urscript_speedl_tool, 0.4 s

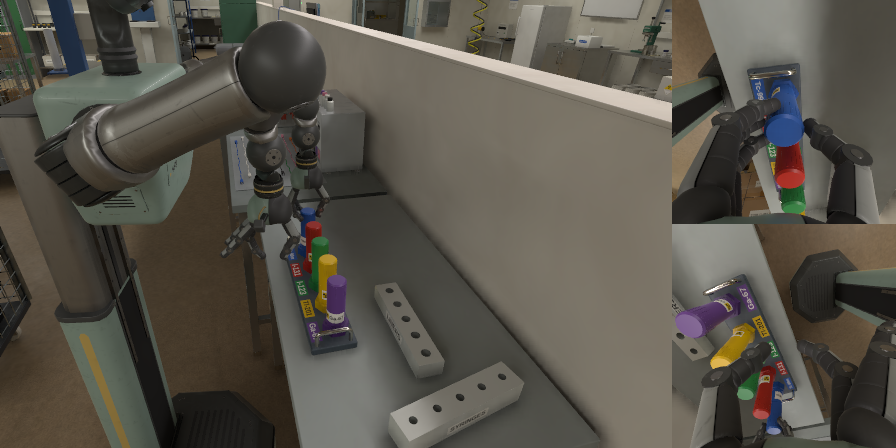R -129 500 748, 0 100 0, -100 0 2, 29, tips 0 -24 145, 23 101 131, 0 23 147, -23 103 129. L -72 563 1058, 1 100 0, 100 -1 7, 43, tips 0 31 145, 23 -13 147, 0 -30 147, -23 -20 146. Base. Camera 721, 1 49 87, 100 -2 0

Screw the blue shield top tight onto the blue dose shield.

speedl(in_tool([0.000, 0.000, 0.000, 0.00, 0.00, 0.00]), a=5) # right
rq_move(195) # right
set_thumb([0.000, 0.000, 0.000]) # right
set_index([0.000, 0.000, 0.000]) # right
set_middle([0.000, 0.000, 0.000]) # right
set_ring([0.000, 0.000, 0.000]) # right
speedl(in_tool([0.000, 0.000, 0.000, 0.00, 0.00, 0.00]), a=5) # left
rq_move(194) # left
set_thumb([0.000, -0.028, -0.007]) # left
set_index([0.000, 0.017, -0.007]) # left
set_middle([0.000, 0.016, -0.004]) # left
set_ring([0.000, 0.014, -0.004]) # left
set_base([0.000, 0.000, 0.000])
